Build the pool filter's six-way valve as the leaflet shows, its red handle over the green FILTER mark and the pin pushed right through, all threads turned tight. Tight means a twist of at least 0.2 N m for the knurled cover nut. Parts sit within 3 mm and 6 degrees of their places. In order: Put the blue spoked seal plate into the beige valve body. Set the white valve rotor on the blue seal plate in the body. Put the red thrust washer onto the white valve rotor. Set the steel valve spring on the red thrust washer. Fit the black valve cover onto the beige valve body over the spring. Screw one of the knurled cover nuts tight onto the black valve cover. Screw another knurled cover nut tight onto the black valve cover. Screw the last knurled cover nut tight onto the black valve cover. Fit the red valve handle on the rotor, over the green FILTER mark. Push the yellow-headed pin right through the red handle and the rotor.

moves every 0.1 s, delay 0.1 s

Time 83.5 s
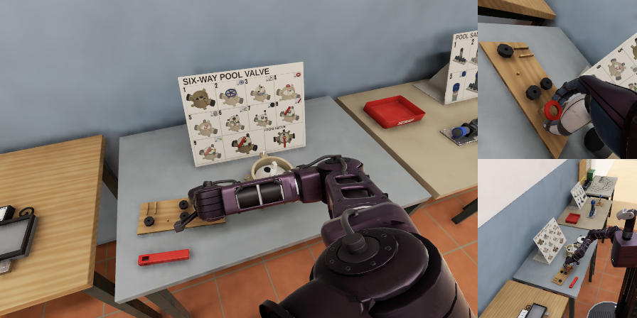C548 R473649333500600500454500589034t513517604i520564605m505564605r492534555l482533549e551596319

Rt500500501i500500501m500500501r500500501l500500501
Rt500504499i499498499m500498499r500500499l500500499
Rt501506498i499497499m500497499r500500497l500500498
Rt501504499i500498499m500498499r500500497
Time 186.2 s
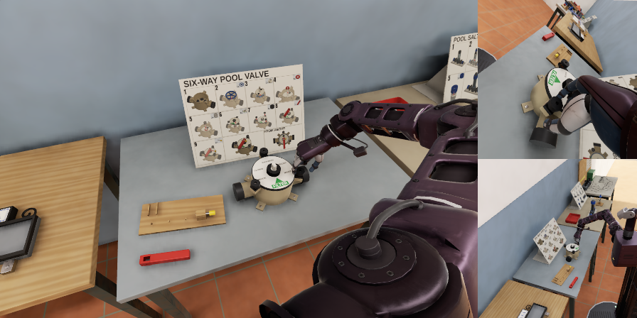C548 R550635361500600500401500487022t513518605i513569606m506536562r492533556l482533550e586558311

R470500496i500489499
R477498485i500498500
R494498480i500501500
R500499478t503503500i500503500
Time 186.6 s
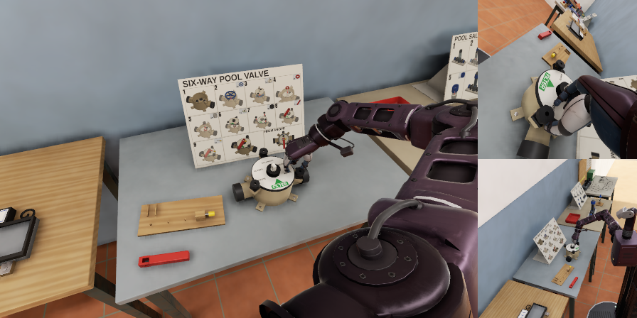C549 R542635359500600501401500487020t507514605i513558605m506536562r492533556l482533550e585559311

R501499478t508506500
R514499488t510511500i500501500
R527499503t507511499
R520501513t501503499
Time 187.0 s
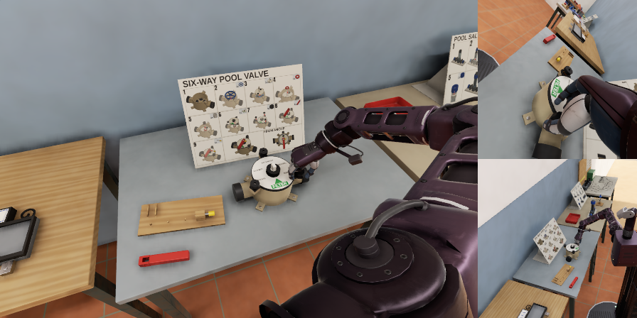C548 R545635353500600500401500487019t513516605i513561605m506536562r492533556l482533550e588555308

R504501518t498499500
R499500522
R498501522i498492499
R485501511i499488499
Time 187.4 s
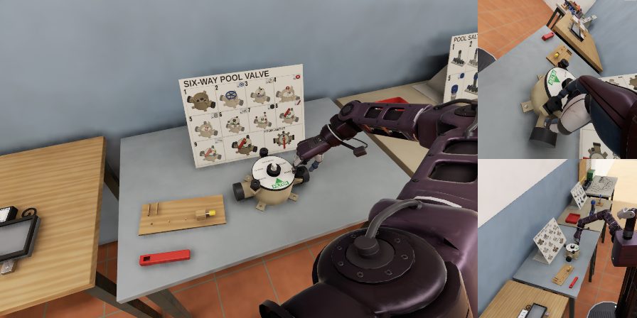C548 R550635361500600500401500487021t513519604i513569606m506536562r492533556l482533550e586558311

R471500496i500489499
R477498484i500498500
R494498480i500501500
R500499478i500503501
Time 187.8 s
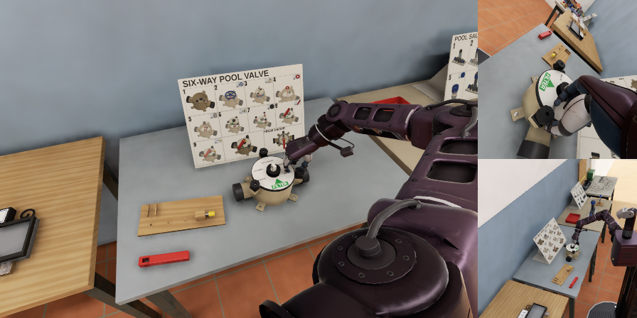C549 R542635359500600501401501487020t507514604i513558605m506536562r492533556l482533550e585559311

R501499478t508506500i500502500
R514499488t510510500
R527499503t507511499
R520500513t502503500
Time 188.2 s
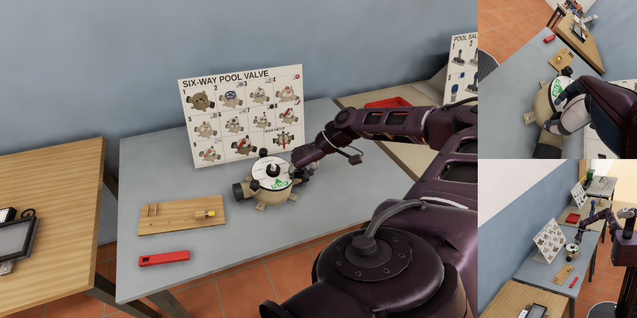C548 R547635354500600500401500487018t513518604i513560605m506536562r492533556l482533550e588555308

R504501518t499500500
R499500522t498498500i499498500
R498501523i499493500
R485502511t499499500i499488499
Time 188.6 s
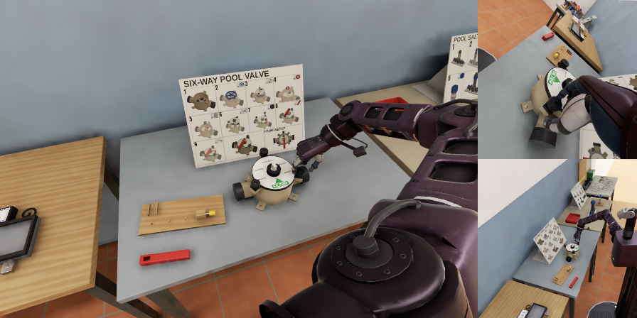C548 R550635361500600500401500487021t514519604i513569606m506536562r492533556l482533550e586558311

R471500495i500489499
R478498484i499498499
R494498481i500502500
R499499478
